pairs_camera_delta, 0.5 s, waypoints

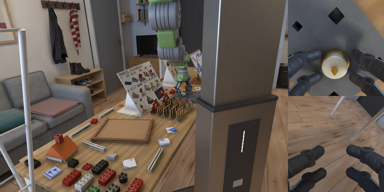R 599 161 1340, 0 9 100, 75 -66 6, 29, tips 18 -23 147, 18 22 147, -18 22 147, -18 -22 147. L 288 -24 1421, 7 95 32, -96 15 -24, 40, tips 19 28 147, 18 -28 146, -18 -28 146, -18 28 146. Base. Camera 1278, -7 -94 -34

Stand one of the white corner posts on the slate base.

R: position x=+0 y=+0 z=+0 rotation rx=+0.0 ry=+0.0 rz=-0.1 grip=+1 thumb thumb_x=+0 thumb_y=+0 thumb_z=+0 index index_x=+0 index_y=+0 index_z=+0 middle middle_x=+0 middle_y=+0 middle_z=+0 ring ring_x=+0 ring_y=+0 ring_z=+0 | L: position x=-9 y=-57 z=-14 rotation rx=+0.1 ry=+0.5 rz=+0.2 grip=+1 thumb thumb_x=+0 thumb_y=+0 thumb_z=+0 index index_x=+0 index_y=+0 index_z=+0 middle middle_x=+0 middle_y=+0 middle_z=+0 ring ring_x=+0 ring_y=+0 ring_z=+1 | base forward=+0 left=+0 turn_left=+0.0
